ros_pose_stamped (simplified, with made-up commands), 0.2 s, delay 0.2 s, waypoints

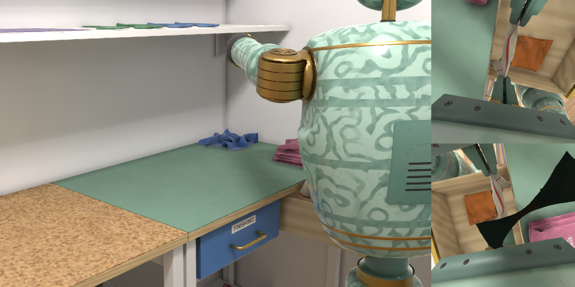R 513 -75 879, -14 28 -95, 77 64 7, 3. L 440 10 880, 5 4 -100, -77 -64 -7, 4. Base. Camera -1007 580 1312, 95 -17 -24, -18 -98 0
right_pose: {position: {x: 0.5134, y: -0.0753, z: 0.8789}, orientation: {x: -0.415, y: -0.896, z: -0.099, w: 0.126}}
right_gripper: {position: 0.0033}
left_pose: {position: {x: 0.4403, y: 0.0102, z: 0.8798}, orientation: {x: -0.905, y: 0.424, z: -0.014, w: 0.031}}
left_gripper: {position: 0.0038}
base: {forward: 0.0000, left: 0.0000, turn_left: 0.000}

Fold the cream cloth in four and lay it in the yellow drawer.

right_pose: {position: {x: 0.5134, y: -0.0753, z: 0.8439}, orientation: {x: -0.414, y: -0.895, z: -0.115, w: 0.115}}
right_gripper: {position: 0.0013}
left_pose: {position: {x: 0.4403, y: 0.0102, z: 0.8448}, orientation: {x: -0.903, y: 0.427, z: -0.020, w: 0.047}}
left_gripper: {position: 0.0052}
base: {forward: 0.0000, left: 0.0000, turn_left: -0.001}
